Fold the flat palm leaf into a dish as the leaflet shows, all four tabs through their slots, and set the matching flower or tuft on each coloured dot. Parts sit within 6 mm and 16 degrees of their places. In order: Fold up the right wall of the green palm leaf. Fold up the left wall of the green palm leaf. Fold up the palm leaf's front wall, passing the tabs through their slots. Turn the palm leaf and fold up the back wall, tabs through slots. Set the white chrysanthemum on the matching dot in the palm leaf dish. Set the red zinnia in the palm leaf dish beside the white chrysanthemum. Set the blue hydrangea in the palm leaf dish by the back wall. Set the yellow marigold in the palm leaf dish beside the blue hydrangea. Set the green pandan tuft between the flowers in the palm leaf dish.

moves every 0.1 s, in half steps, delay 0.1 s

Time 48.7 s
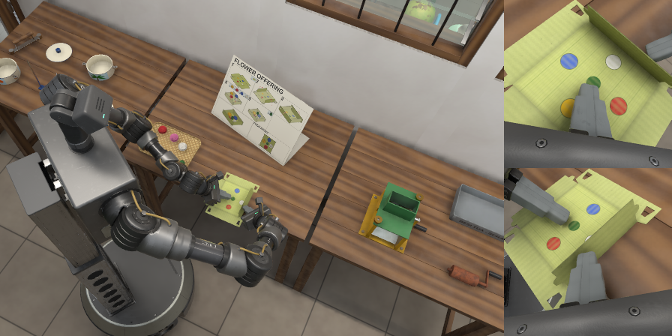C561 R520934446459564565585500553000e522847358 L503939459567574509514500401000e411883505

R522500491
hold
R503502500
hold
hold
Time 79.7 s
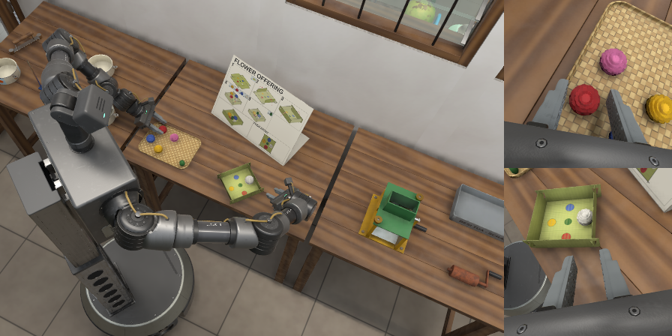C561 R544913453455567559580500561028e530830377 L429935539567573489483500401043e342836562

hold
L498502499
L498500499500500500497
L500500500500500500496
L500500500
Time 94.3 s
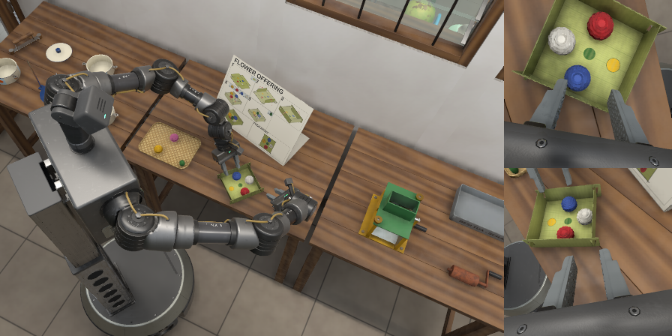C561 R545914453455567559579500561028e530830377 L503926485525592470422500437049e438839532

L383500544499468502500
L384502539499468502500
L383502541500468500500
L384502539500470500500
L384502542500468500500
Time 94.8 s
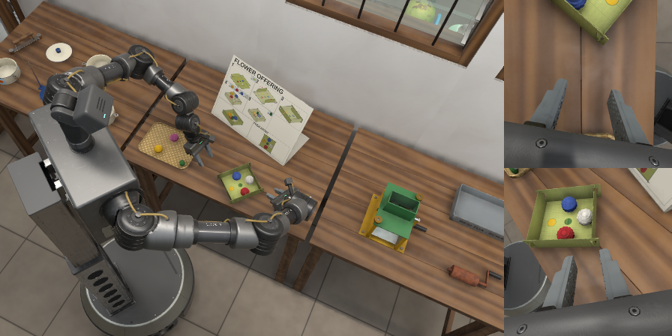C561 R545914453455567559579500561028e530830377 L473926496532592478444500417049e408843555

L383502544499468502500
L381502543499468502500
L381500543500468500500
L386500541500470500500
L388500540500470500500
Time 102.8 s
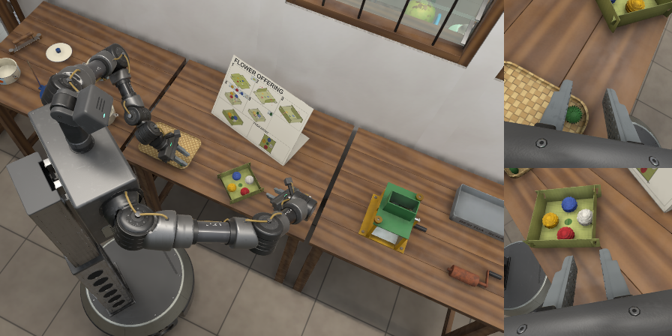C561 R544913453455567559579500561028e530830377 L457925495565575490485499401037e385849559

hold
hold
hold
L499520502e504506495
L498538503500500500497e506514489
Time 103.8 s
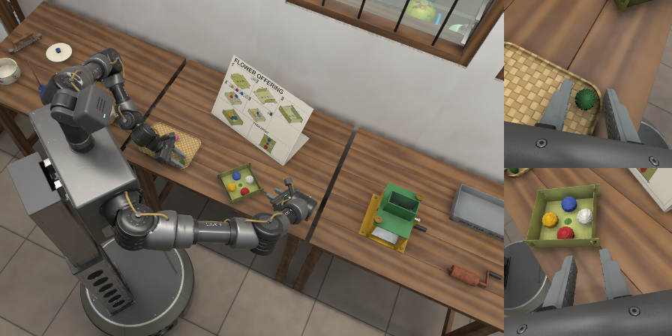C561 R545914453455567559580500561028e530830377 L454934497567574489484500401036e381853557

hold
L498500499500500500500
L500500500500500500497
hold
L500500500500500500497
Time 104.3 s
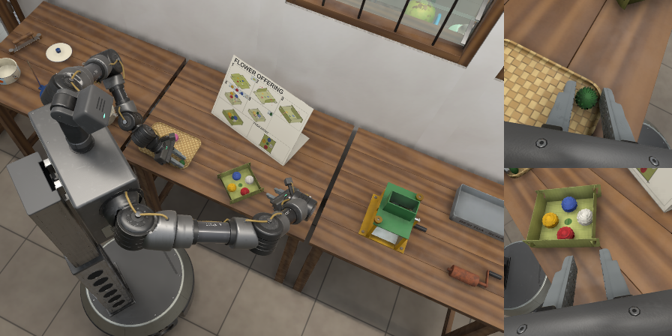C561 R544913453455567559580500561028e530830377 L454935497567573488484500401029e381854557

hold
L498500499500500500497
hold
hold
hold
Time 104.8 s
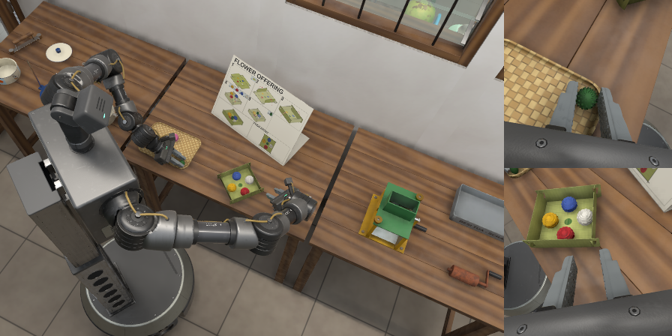C561 R544913453455567559580500561028e530830377 L454935497567573488484499401025e381854557

L502472501
L508444499
L540436488
L571452474
L602472462500502500500e608484485
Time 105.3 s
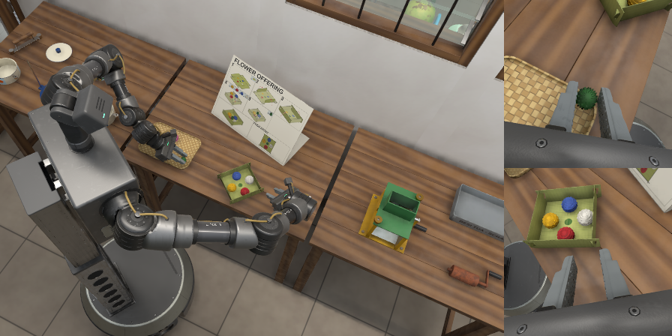C561 R544913453455567559579500561028e530830377 L458926495567573488484499401025e382850559

L613488461
L617498459502502501500
L612500460
L612500460500502500500
L612500460
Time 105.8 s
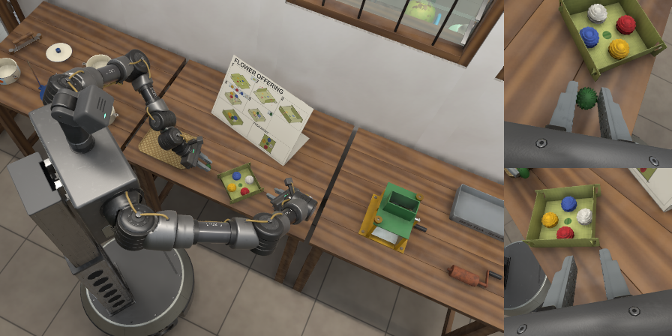C561 R545914453455567559580500561028e530830377 L485924486567573488482500402025e408849552

L614500459500502500500
L613500458
L605500462
L588498467500502500500
L556498480
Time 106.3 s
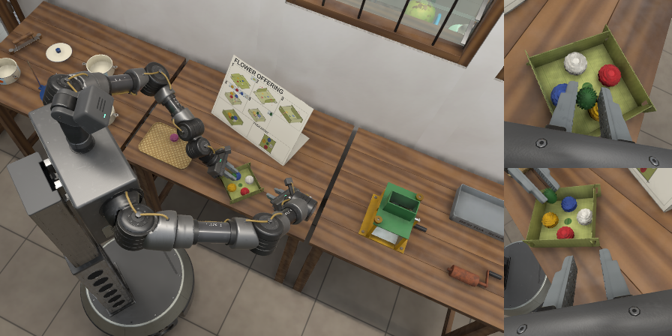C561 R545914453455567559580500561028e530830377 L511925476567573487481500402025e428849537

hold
hold
hold
hold
hold
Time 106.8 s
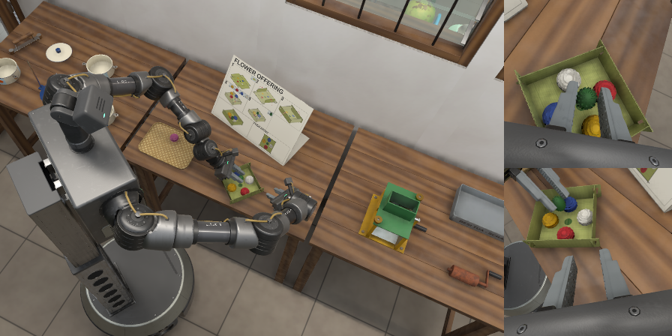C561 R544913453455567559579500561028e530830377 L516924474567573486480500402025e433849532

L500520500
L500542500
L498554499
L498550499
L499536502
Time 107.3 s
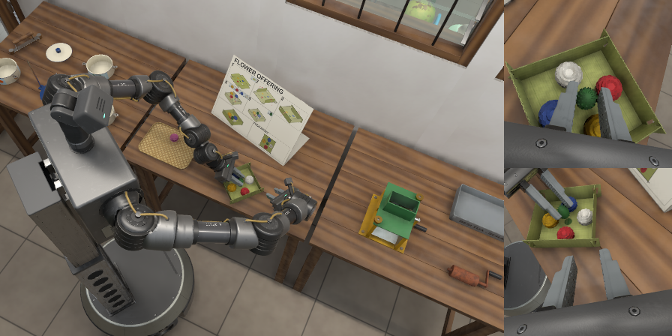C561 R544913453455567559580500561028e530830377 L516932474567573486480500402025e432852529

L500522500500500500506
L500508500
hold
hold
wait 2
L500472500
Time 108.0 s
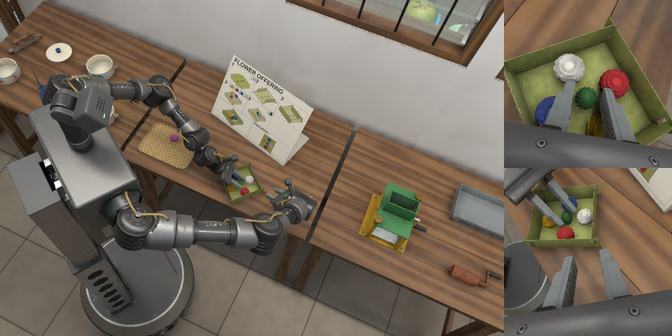C561 R544913453455567559580500561028e530830377 L516936474567573486480500402031e432855527

L497444500500500500529e506468525
L485416503500500497500e499454544
L464410508
L440414512498500496500
L422426516499500494500
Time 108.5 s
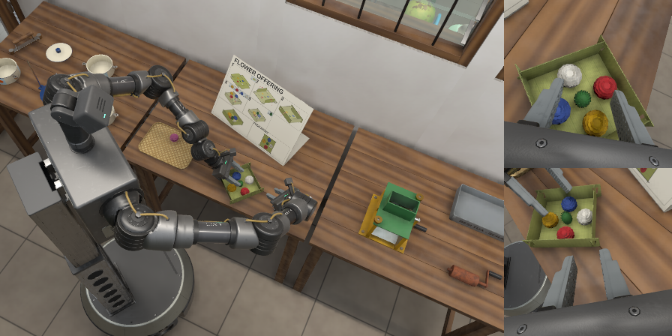C561 R545914453455567559579500561028e530830378 L513923475567573486480500402060e431848535

L418440515499500494500
L429450514499500494500
L457472507
hold
hold
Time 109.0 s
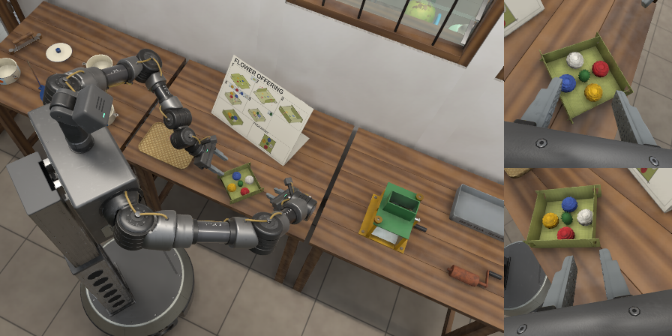C561 R544913453455567559579500561028e530830378 L497909478570570486481500402060e421843547

L501500498
hold
hold
hold
hold
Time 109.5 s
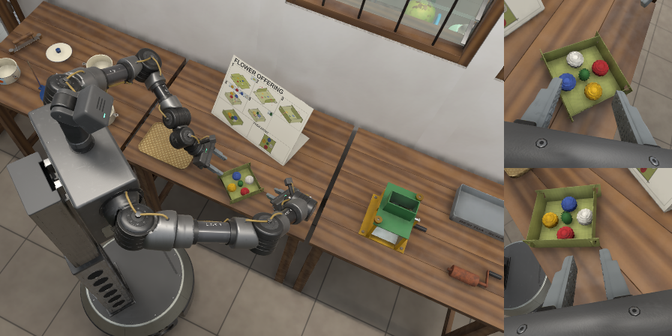C561 R544913453455567559580500561028e530830377 L497908478570570486481500402060e421842548

hold
hold
hold
hold
hold
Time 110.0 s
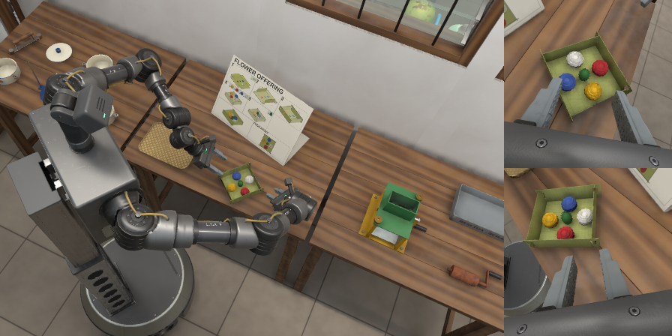C561 R544913453455567559580500561028e530830377 L497908478570570486481500402060e421842548

hold
hold
hold
hold
hold
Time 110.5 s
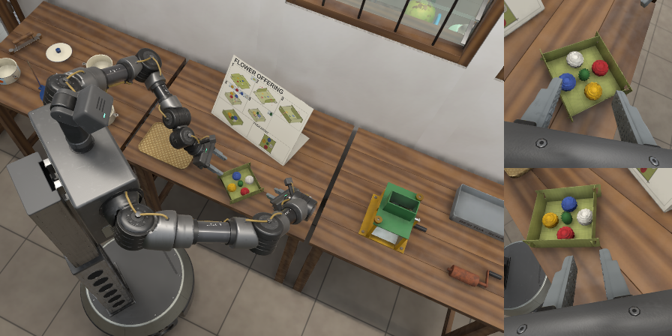C561 R545913453455567559580500561028e530830377 L497908478570570486481500402060e421842548

done
